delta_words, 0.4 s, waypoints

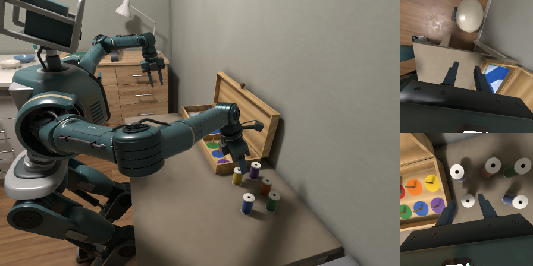R 155 474 610, 32 94 10, 31 -1 -95, 53. L -197 386 1128, 17 98 5, 94 -17 30, 36. Base. Camera 1354, 3 51 86, 100 -5 0

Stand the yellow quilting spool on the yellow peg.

R right 2 down 39 away 1 tipaway 0 L right 0 B500500500
